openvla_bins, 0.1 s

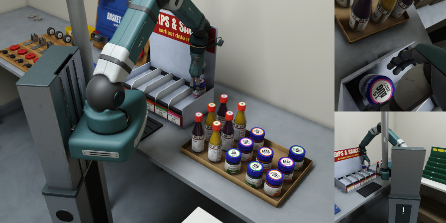R 136 -134 1558, 15 49 86, -35 84 -42, 73, tips 15 3 124, 24 91 125, 6 91 125. Base. Camera 963, -3 -81 -58

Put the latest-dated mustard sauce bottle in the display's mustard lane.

128 121 122 128 128 128 194 128 128 128 128 128 128 128 128 128 128 128 128
